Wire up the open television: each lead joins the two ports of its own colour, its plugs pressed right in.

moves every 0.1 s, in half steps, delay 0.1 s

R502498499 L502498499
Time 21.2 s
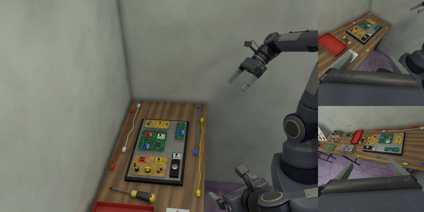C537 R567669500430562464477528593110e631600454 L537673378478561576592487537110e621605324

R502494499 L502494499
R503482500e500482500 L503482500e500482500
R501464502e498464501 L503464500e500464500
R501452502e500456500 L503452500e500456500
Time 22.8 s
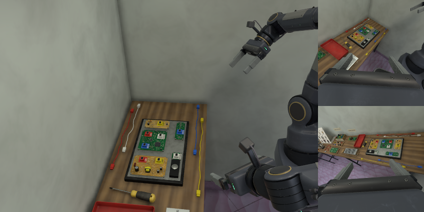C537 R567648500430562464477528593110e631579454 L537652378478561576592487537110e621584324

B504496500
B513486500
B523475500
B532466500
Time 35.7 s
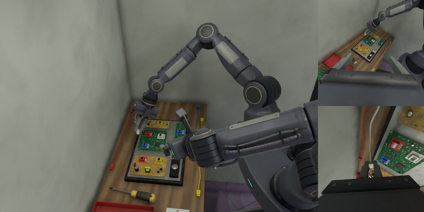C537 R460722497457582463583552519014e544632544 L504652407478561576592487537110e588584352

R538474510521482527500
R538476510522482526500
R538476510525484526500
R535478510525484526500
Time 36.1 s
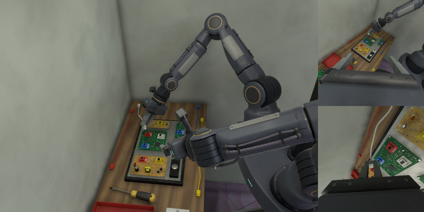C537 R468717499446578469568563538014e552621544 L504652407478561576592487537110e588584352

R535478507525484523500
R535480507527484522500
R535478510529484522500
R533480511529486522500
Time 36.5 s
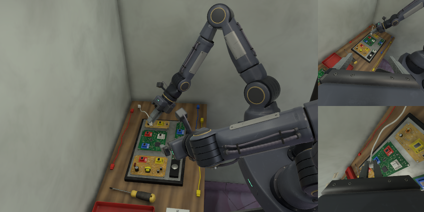C537 R475713501436573476551564558014e553606530 L503652406478561576592487537110e588584352

R534486513531488521500
R534490513531490521500
R530498511533490520500
R526508509534490518500
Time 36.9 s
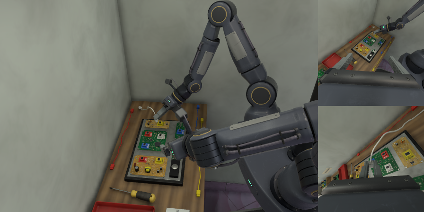C537 R482710503426566486536555575014e552598519 L504652406478561576592487537110e588584352

R521518506536490517500
R514524504534490515500
R504528502536492514500
R500532500536494514500e414548452
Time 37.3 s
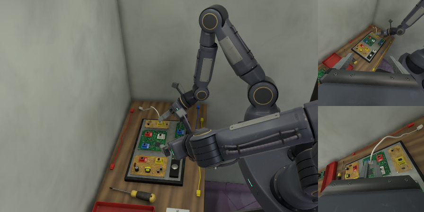C537 R485714504420559496524538589014e543601514 L504652406478561576592487537110e587584352

R499532498537494513500e405556426
R499530498537494513500e410562416
R502528499536496511500e421566417
R502522499529496509500e441562424
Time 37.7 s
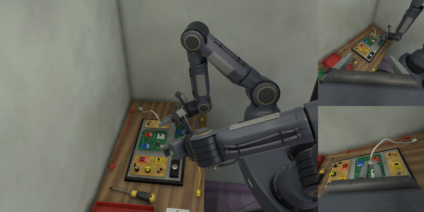C537 R485721504415551508517514597014e525612501 L503653406478561576592487537110e588584352

R500516500522498507500e458550439
R500510500515500505500e475534458
Re487518479
hold
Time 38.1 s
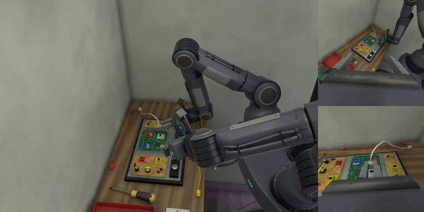C537 R484724504412546514515500599014e515623489 L504653406478561576592487537110e588584352

hold
hold
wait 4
R502506499e494508490
R502514499e487518479
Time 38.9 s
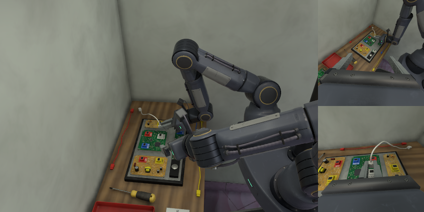C537 R485725504412546514516500599014e515623488 L504652406478561576592487537110e588584352

R503522497e481532469
R503526497502498499500e480538462
R502526499e483538465
R502524499500500500500e485534473
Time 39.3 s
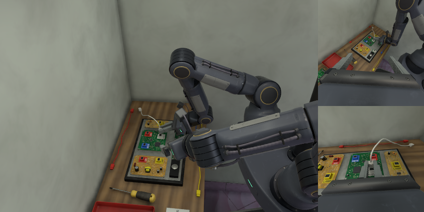C537 R485730504412546513515500599014e511629482 L504652406478561576592487537110e588584352

R502520499e489530478
R503516500e490526477
R503512500e493520477
R503514500e495516478
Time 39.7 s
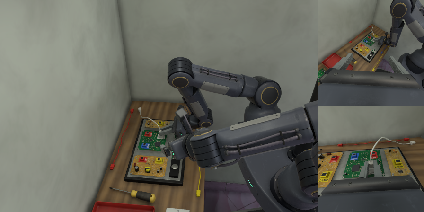C537 R485733504412545514515500599014e509636477 L504652406478561576592487537110e588584352

R502512499
hold
hold
R500518500e497512490
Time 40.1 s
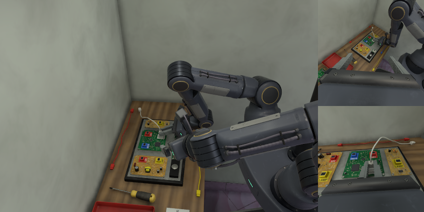C537 R485733504412545514515500599014e508638474 L504653406478561576592487537110e587584352

R498524501e495522485
R496520501
hold
hold
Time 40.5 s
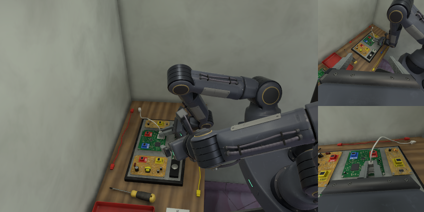C537 R485734504411544514515500599014e508640472 L504652406478561576592487537110e587585352

hold
R500508500e501498489
R503500500499500496515e502492480
R503498500499500496500e504492486
hold
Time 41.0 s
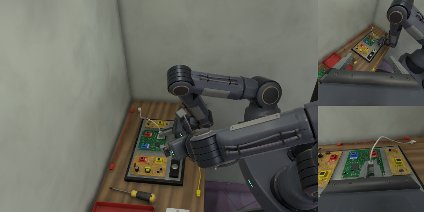C537 R485734504412545514515500599014e508640470 L503653406478561576592487537110e587584352

R503496500
hold
hold
hold
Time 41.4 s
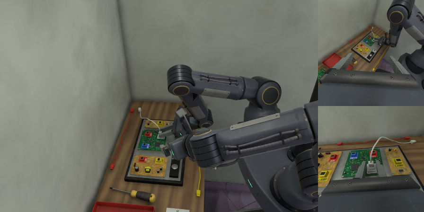C537 R485734504412546513515500599029e508639470 L504652406478561576592487537110e588585352

hold
hold
R501500502
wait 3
R507494499499500496500e505494490
R514488498499502493500e509480477
R521480497498504486500e520462465
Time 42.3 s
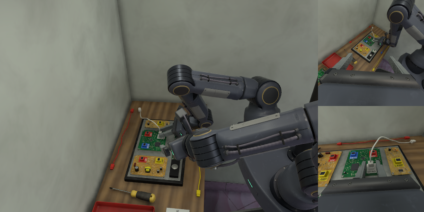C537 R485734504413547513515500599029e509638469 L504652406478561576592487537110e588584352

R527472501497504479500e530442456
R529464507495506473500e544420459
R527462513495508470500e555402484
R515460527497508469500
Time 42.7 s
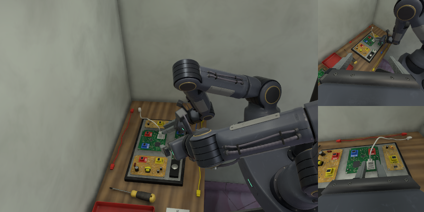C537 R490728504421560515518500598029e515627461 L504652406478561576592487537110e588584352

R500460540495508470500
R480462554495508473500
R464464562497508479500
R449466570498508486500
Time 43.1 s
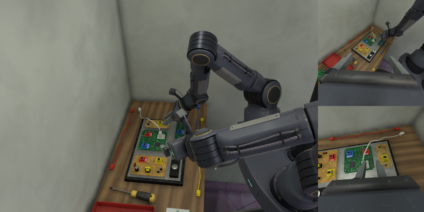C537 R490720511437576516524499597029e528605469 L504652406478561576592487537110e588584352

R444468569499508493500
R436468570500506500500
R432470568501504504500
R436474557501504507500
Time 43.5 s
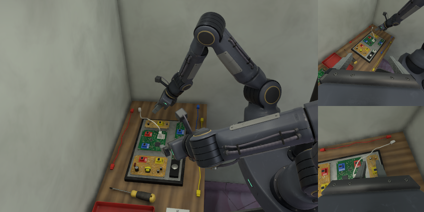C537 R478714526442580519528498596029e535598486 L504652406478561576592487537110e588584352

R443482541501502507500
R455488525
R472494513501500502500
R487496506
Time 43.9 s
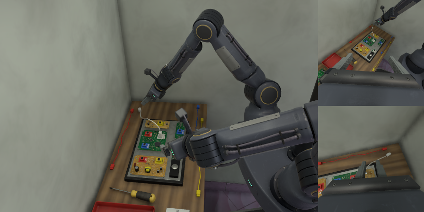C537 R465710536440577520530499595029e535600496 L503652406478561576592487537110e588584352

R497498500
hold
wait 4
R503498497
hold
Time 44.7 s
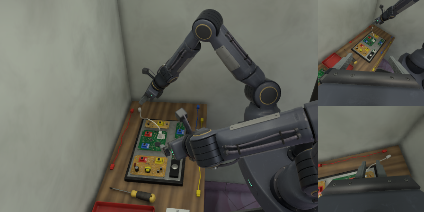C537 R463709537439577520530499595029e535600498 L504652406478561576592487537110e588584352

hold
hold
B501504500
B504515500
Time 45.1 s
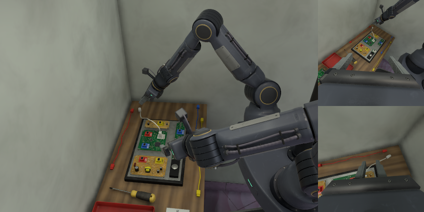C537 R463709536439577520530499595029e535600497 L504652406478561576592487537110e588584352

B508530500
B512543500
B514551500
B515553500
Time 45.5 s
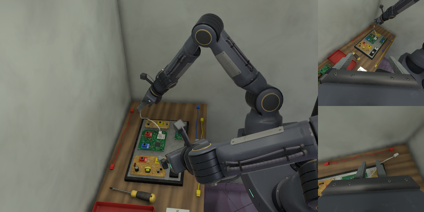C537 R461709522439577520530499595029e533600486 L501652392478561576592487537110e586584341

B514548500
B511539500
B507526500
R504500505
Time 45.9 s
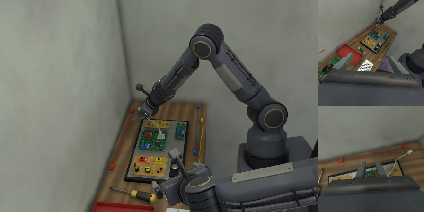C537 R458709502439577521530498595029e530600465 L498653372478561576592487537110e582584320

hold
hold
hold
hold
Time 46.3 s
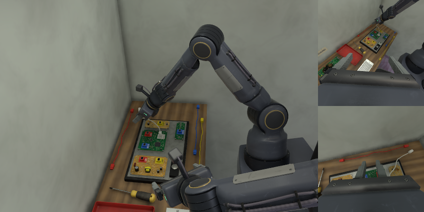C537 R458710502439577520530499595029e530600463 L498652372478561576592487537110e582584317

hold
hold
hold
R501494502496504501500
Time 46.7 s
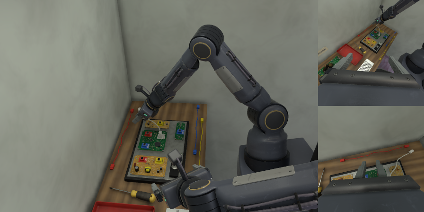C537 R458709502439577520530499595029e530600462 L498652371478561576592487537110e582584317

R500488503493508501500
R499482508489516502500
R498478510484520506500
R498478513480526507500
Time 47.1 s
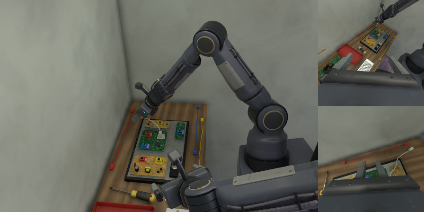C537 R457707503440578520538505592029e533599467 L498652371478561576592487537110e582584317

R498480513477528507500
R496480514477530507500
R496480514475530505500
R495482512475530505500
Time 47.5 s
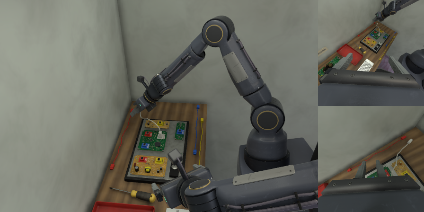C537 R456703506441578520556522580029e542599481 L498652372478561576592487537110e582584317

R496484514477530507500
R495484512477530507500
R496484514475530505500
R497488518475530505500
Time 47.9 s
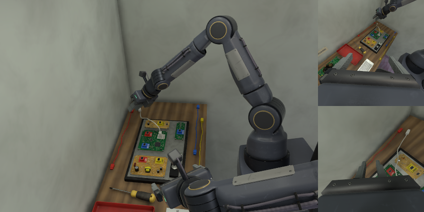C537 R455700509442579519570537561029e546600488 L498652371478561576592487537110e582584317

R498490520477532507500
R498492520478532505500
R498492520478532505500
R498494523478532505500
